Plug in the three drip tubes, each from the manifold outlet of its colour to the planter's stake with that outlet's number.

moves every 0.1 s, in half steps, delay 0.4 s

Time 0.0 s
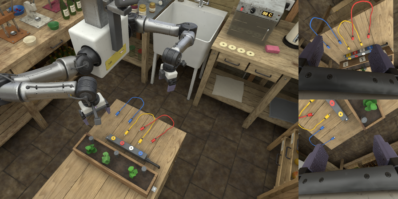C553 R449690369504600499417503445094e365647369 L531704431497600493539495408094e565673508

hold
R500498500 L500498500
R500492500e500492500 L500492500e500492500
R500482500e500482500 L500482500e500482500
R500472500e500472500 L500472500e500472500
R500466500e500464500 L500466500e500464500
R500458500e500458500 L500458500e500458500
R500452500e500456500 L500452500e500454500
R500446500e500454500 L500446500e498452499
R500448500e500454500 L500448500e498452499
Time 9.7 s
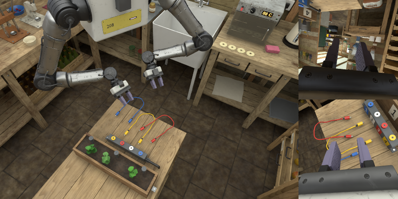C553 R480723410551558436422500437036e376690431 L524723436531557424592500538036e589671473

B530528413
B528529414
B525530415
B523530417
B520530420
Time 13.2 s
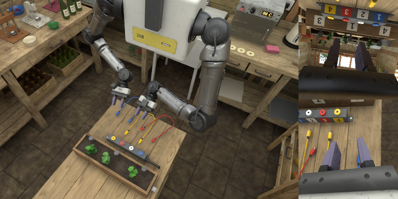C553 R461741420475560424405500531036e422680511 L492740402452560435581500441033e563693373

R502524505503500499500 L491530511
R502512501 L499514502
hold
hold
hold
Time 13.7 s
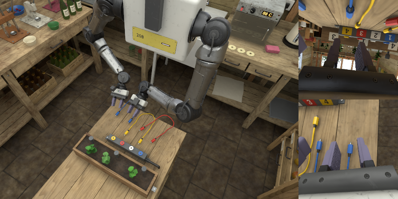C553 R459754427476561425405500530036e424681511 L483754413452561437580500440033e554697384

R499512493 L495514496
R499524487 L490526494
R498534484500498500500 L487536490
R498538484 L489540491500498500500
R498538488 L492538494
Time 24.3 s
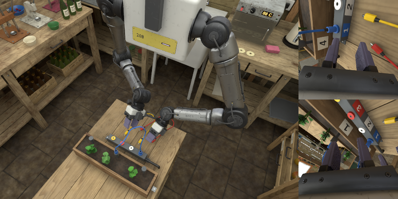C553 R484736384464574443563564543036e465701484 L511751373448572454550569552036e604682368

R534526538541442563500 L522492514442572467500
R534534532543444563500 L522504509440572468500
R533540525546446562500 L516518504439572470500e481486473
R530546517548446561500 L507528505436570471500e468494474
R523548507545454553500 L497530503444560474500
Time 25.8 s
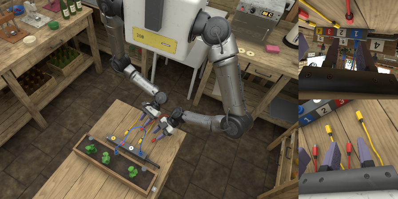C553 R500755400442561447433500574036e465703472 L519755379431561462548500412036e597675353

R492530488500502500500 L484530498500504500500
R493536486500504500500 L482538497500504500500
R494538489500504500500 L486540496500506500500
R497536492 L492536499500506500500
R497530497500502500464 L494528500500506500464
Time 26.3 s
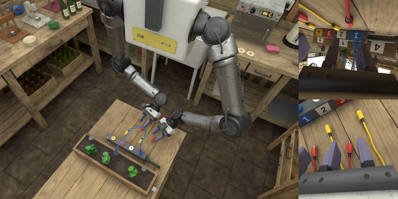C553 R499759399441561447433500574036e466703470 L517759378430561463547500412036e595676354

R498520499 L497520501
R500510500500502500500 L499512502
hold
hold
hold
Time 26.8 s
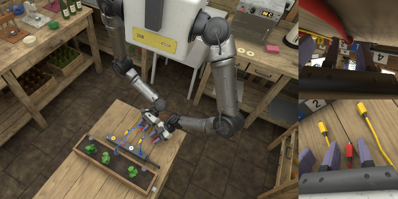C553 R498767397440561449435500576036e469703467 L514767378428561466543500410036e590680356

hold
hold
hold
hold
hold
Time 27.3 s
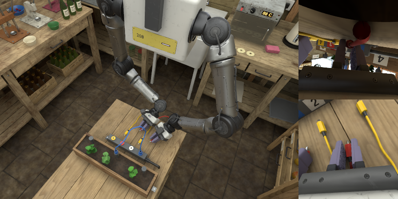C553 R498767397439561449436500576014e470702466 L515768378429561466543500410014e590680356

R497488503 L501490498e497492492
R493472506 L502480501
R485458511499502497500 L498470504502500501500
R476448516496506494500e457502530 L499464508507494503500
R468446519484516482500 L492460508525476508500
R461450516471526471500 L488462508543456516500
R457454515463536459500 L483464510554442520500
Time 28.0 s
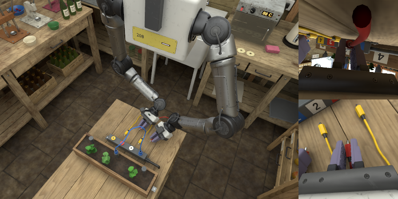C553 R497762398440562449436501577014e466702469 L515764378429561466543501410014e591678355

R455456514460540455500 L479468513560434523500e517512522
R452458512461542453500 L476470510561432525500e511516526
R449462509462542452500 L472472510558430526500e508520532
R448464506462544452500 L470476509558430528500e505524539
R446466504464544452500 L468478510557430530500e502528542
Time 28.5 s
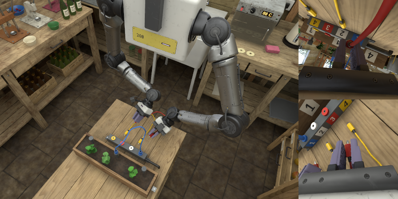C553 R487749402445565448462536585014e455701482 L512754381434565463571539441014e596678357

R445468501466544451500 L466480508555428529500e498530547
R442468498469546450500 L465482507553426529500e492534551
R442470493471546451500 L463484506550426530500e488534554
R442474489471546451500 L463486506548426531500e484536558
R444476483471548449500 L462490504547424533500e480534563
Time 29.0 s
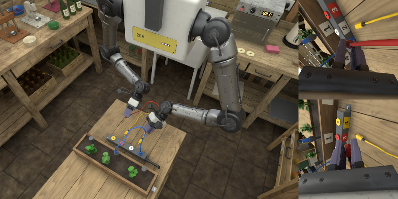C553 R473740403455570445518568571014e446697495 L504748383442570458569569520014e597685367

R443478481473548450500 L461494501544424534500
R444480472475548451500 L460496496544424536500
R447484467476550449500 L462498493542422535500
R451488462478550448500 L461500490542422535500e461528573
R452490458480550448500 L462504488539420536500e457524573
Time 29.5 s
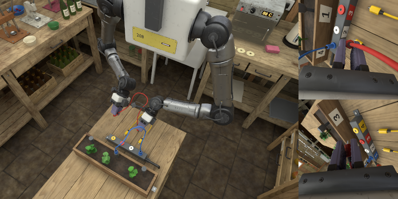C553 R458733400465574443573560533014e443693502 L493745384451574454513558580014e593694383

R455492451481550451500 L463506485535422536500e454520574
R459496448483548452500 L466510482531424535500e451516571
R464500446488536462500 L470512479523442527500
R467502443492524477500 L469514476515464517500
R471504440 L472516473507484509500
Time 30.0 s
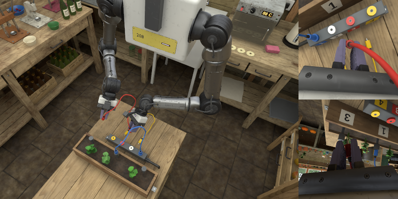C553 R445729390475578443597520485014e447696497 L483746381461578450439519577014e582701403

R474504444499502497500 L477516473
R477504451500500500500 L482514475500500500500
R484506461 L484512480
R492504473 L490508487
R495502485 L495504491
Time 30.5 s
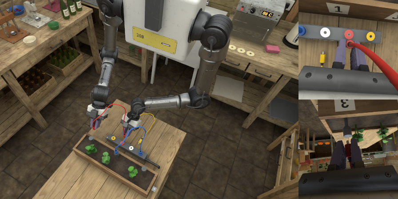C553 R436730375479579442594500466014e448700483 L476750375465579449417500556014e572702408

R498502495
hold
R500500500
hold
L500502500
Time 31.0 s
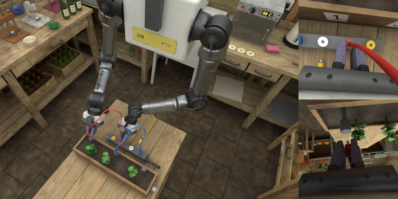C553 R434731368479579442594500466014e447701477 L473751371466579449417500556014e569702406

R500506500508500497500 L497510501505500498500
R497514501513500495500 L495516502508500497500
R496518498510500496500 L496518500
R497516501 L498516499503500499500
R503516503 L501516503
R502516501 L500514500
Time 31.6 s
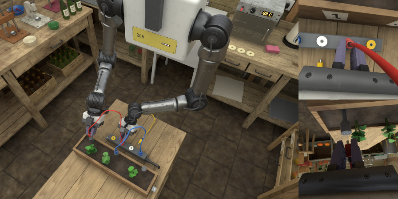C553 R434733368480582446594500466014e446701475 L473753372467581451417499556014e568702406

R501514503 L501514503
R500514504 L503516503
R502520505 L504520506
R503524508 L504524506
R503528508 L504528506
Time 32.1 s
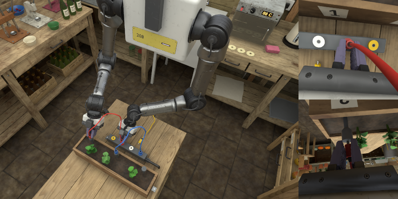C553 R434736368481583447594500466014e446701475 L473757372467581452417499556014e567702406

R503530508 L504530506
R504532506 L504528506e495500491
R503528508 L504530506
L504532506
R504526506 L504530506
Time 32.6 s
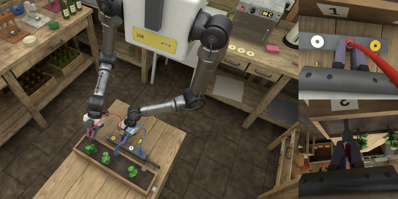C553 R433738369480581446594500466013e447701476 L473758372466580450417499556014e567702407

R502518505 L502520505
R503506503 L501508503
R502500501 L501502503
R500496500 L499498502
hold
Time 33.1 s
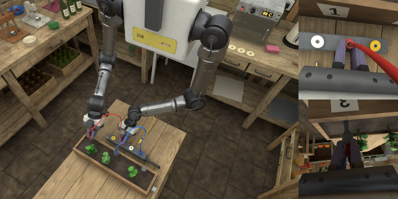C553 R433738369480581445594500466013e447701476 L473759372466579450417499556014e567702407

L499498502
hold
hold
R501498498 L499502502
R501500498498500499523 L499504502500500500522
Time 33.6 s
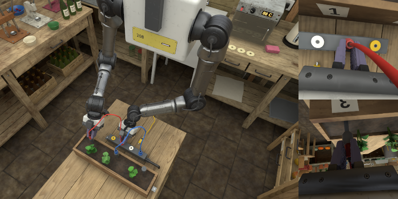C553 R433738369481583448594500466013e446701474 L473758372467581452417499556014e567702406

R501502498
hold
hold
hold
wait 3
R501500503 L502500501
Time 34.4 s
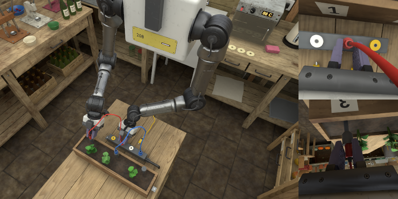C553 R433738368481583447594500466027e447701474 L473759372467581452417499556032e566702406

R504498512 L505500504
R508498523 L508498512
R513498536 L516496520497506497500
R518496544e504494543 L520492526494514493500
R523494549 L522492524485534483500
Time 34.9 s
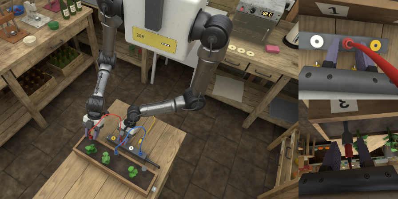C553 R434738369481583447594499466036e447701475 L473759372467581452417499556036e567702406

R524494547501498503500 L520490524474552474500
R526496546502486510500 L522490520466564466500e530494450
R526496546504472521500 L524488521465568464500e528490444
R527498544507450535500 L523488518463568463500e525488445
R531496541510432550500 L523488518463566463500e522488448
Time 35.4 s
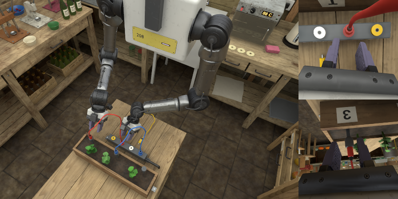C553 R439737380481583447594500466036e449699486 L478757378465580451433515572036e573702404

R533498540511426557500 L524486514462566462500e520486448
R537500537512426559500 L526484511462566462500e518484447
R539502531514426560500 L528486510462564462500e515482448
R540504528513426562500 L527486507460562462500e511482448
R545506523515428563500 L529484503458562461500e509478447
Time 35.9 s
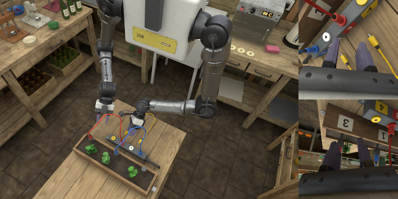C553 R446736392478579443593535512036e437694497 L484753383460575448496555583036e580699390

R547510517517430563500 L530484500458562461500
R549514507516432565500 L530486495459562459500
R549518501515432567500 L529488493457560458500
R547522496517434568500 L529490488456558460500
R543526490519436569500 L528494486454558459500
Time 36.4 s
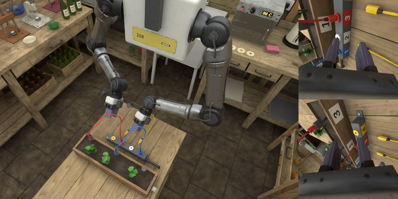C553 R458737399474573437534568565036e427690497 L492749385455571445558570543036e583693376

R541530485519436569500 L524504480455558457500e488472450
R536532480521438569500 L516514478453558457500e479474452
R530536480520440571500 L508522482452556458500e470480462
R526540480521444569500 L503528488454552459500
R519540486516456554500 L499528493466540468500
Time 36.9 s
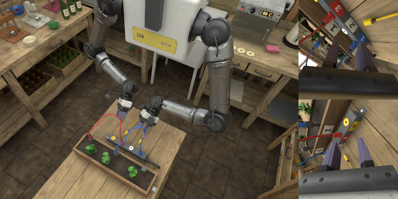C553 R470743397470566431450551570036e427693485 L499747381451566443586545477036e584687363

R514536488511470537500 L495524496476528479500
R508526492506486518500 L496518498489514489500
R505516498 L496512500
R500508500502500501500
hold
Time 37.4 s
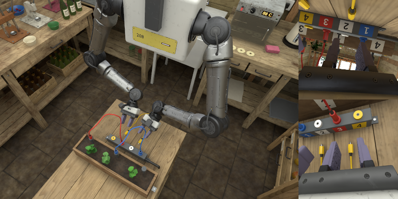C553 R476753393467559426409503542036e429696472 L500754378447562442575503434036e576684357

R500500500
hold
R501502498 L501502498
R498512495501500498500 L495512496
R496524488 L490524494498498499500
R497534486501498498500 L486534492
R497538486 L487540495499498502500
